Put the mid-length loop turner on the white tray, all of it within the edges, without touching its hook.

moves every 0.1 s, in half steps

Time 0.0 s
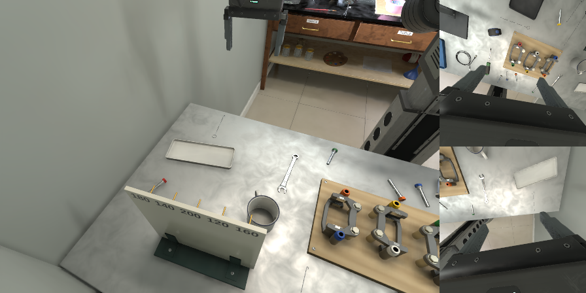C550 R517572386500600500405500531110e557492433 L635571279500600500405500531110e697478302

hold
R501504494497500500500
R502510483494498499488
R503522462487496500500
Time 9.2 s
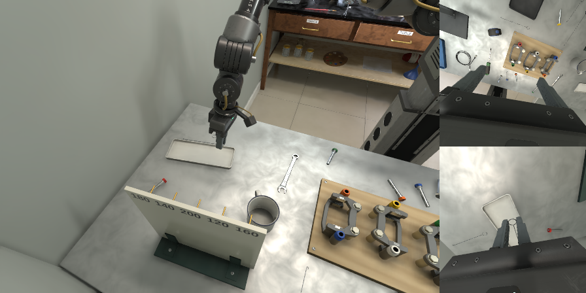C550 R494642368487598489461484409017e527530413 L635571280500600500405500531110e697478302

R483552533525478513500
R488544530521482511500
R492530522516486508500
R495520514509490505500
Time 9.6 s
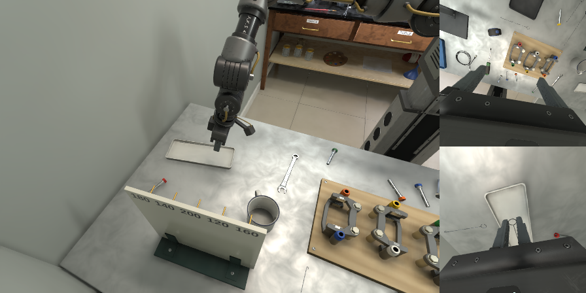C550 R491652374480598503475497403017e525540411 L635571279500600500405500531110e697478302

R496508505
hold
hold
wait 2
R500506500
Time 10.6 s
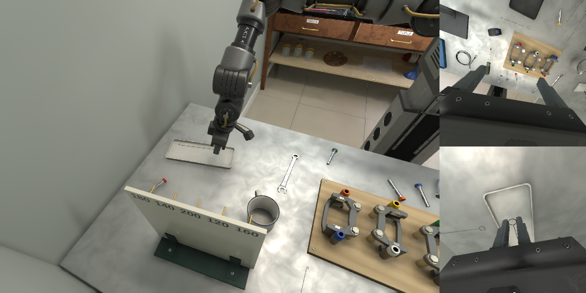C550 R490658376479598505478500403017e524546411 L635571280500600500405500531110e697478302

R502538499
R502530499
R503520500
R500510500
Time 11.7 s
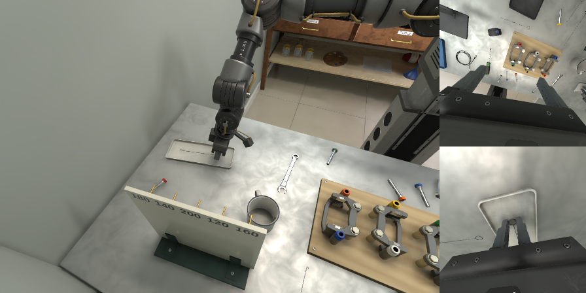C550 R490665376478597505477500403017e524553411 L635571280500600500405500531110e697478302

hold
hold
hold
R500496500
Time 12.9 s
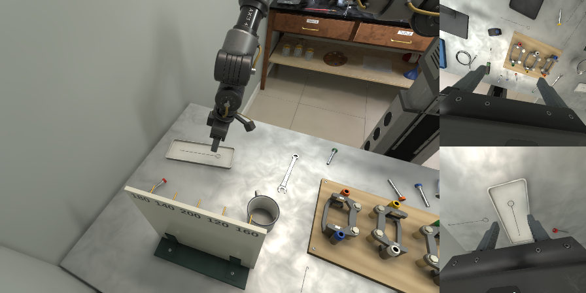C550 R490647376478597505476500403060e525534411 L635571280500600500405500531110e697478302

R500478500
hold
hold
hold
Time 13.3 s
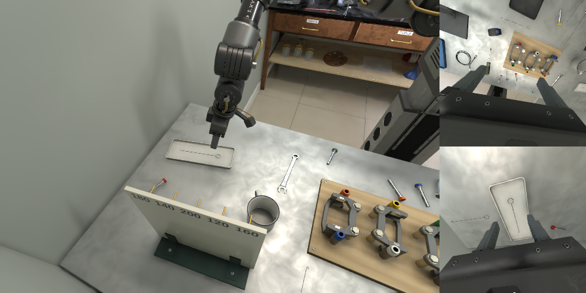C550 R490643376478597505476500403060e526531411 L635571280500600500405500531110e697478302

hold
hold
hold
hold
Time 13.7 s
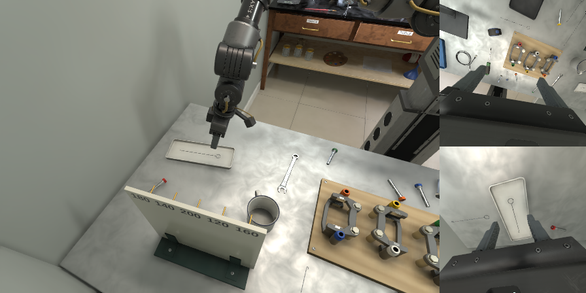C550 R490643376478597505476500403060e526532411 L635571280500600500405500531110e697478302

hold
hold
hold
hold
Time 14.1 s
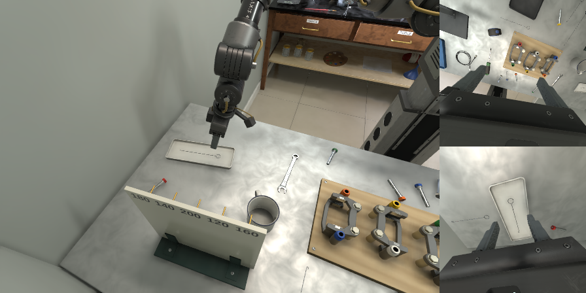C550 R490643376478597505476500403060e526532411 L635571280500600500405500531110e697478302

done
